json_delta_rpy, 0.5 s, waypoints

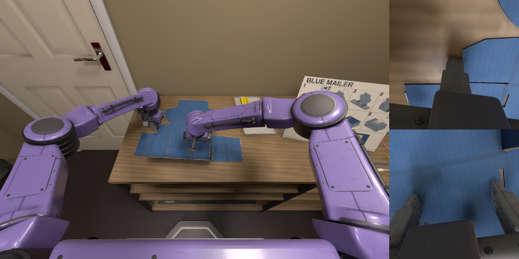R 526 -13 18, 26 -2 -96, -7 -100 0, 93. L 613 207 13, -2 2 -100, -24 -97 -2, 0. Base. Head 0 52. Camera 122 1 624, 62 0 -79, 0 -100 0

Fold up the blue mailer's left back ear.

{"right": {"position": {"x": 0.1, "y": 0.3, "z": -9.5}, "rotation": {"roll": 0.7, "pitch": 0.6, "yaw": 0.1}}, "left": {"position": {"x": -2.0, "y": -4.0, "z": 4.0}, "rotation": {"roll": -6.8, "pitch": -13.1, "yaw": 3.4}}, "base": {"forward": -0.1, "left": 0.0, "turn_left": 0.0}, "head": {"pan": 0.3, "tilt": 0.0}}
